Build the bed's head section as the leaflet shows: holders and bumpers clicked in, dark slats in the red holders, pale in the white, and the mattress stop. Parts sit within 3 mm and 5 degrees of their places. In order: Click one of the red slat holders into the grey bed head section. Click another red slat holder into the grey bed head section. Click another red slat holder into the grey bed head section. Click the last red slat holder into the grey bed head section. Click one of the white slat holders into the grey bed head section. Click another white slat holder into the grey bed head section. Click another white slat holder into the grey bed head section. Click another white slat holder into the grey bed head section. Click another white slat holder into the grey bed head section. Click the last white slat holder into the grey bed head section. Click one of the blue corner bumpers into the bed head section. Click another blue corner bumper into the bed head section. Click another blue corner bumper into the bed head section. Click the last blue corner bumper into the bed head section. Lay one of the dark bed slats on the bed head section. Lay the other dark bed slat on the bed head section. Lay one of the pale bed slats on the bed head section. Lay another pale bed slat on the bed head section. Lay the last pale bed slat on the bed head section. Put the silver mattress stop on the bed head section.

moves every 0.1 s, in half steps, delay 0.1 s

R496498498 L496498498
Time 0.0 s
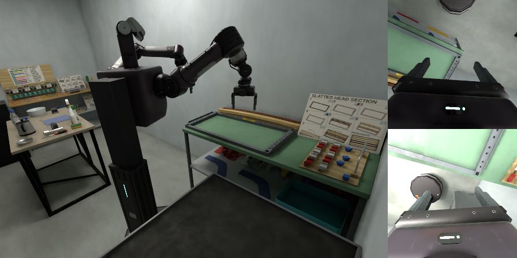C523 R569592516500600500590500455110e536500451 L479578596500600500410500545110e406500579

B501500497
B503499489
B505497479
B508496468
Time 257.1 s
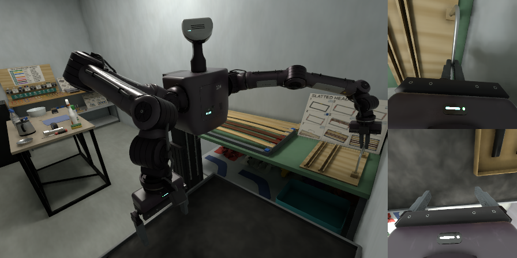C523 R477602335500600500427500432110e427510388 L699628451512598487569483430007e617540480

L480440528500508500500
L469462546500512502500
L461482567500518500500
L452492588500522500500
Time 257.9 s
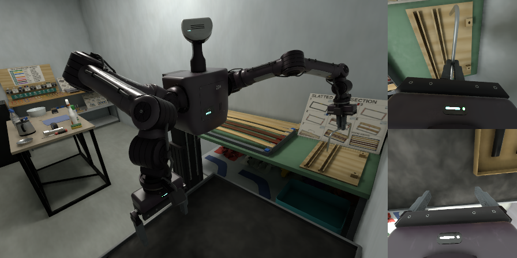C523 R476602335500600500427500432110e427510388 L684617478509598484549482415007e609527471

L440498611500530502500e508470533
L440500611500528502500e511474537
L440500611500528500500e511472545
L440500609500530500500e514478549
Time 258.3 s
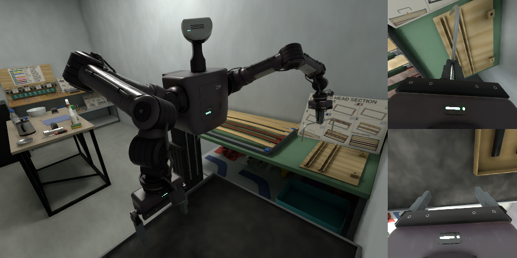C523 R476602335500600500427500432110e427510388 L671617503505598483529482406007e609520478

L440498609500530502500e514480555
L440498611502530502500e516488555
L440498611500528500500e514488561
L440498611500528500500e517494563
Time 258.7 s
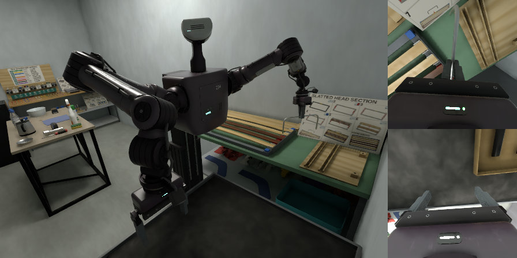C523 R476602336500600500427500432110e427510388 L657617527501598482507482402007e613515490

L440498611500530500500e515498565
L440500609500530500500e511500569
L440500609502528500500e507498574
L440498611502528500500e505502576
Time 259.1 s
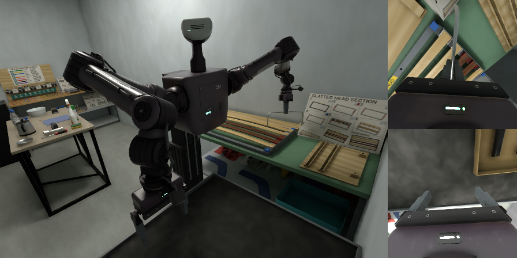C523 R476602336500600500427500432110e427510388 L644617551497598482485482403007e616514505

L440498611500530500500e503512576
L440498609500530500500e498510578
L440498609500528500500e496516579
L440498611500528500500e488514581
